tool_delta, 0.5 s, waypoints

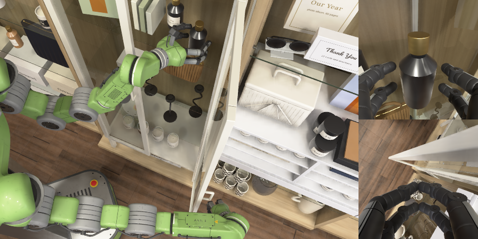R 177 1357 246, -15 91 39, -17 -41 89, 0, tips 19 -6 146, 18 7 146, -18 7 146, -18 -6 146. L 77 825 669, 70 28 66, 69 0 -73, 69, tips 18 42 146, 18 -42 146, -18 -42 146, -18 42 146. Camera 2237, 3 90 43, 100 -3 0

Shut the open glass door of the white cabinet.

R500500500t500502499i500497499m500497498r500503498 L486492427503502500501t500500500i500499500m500499500r500501500
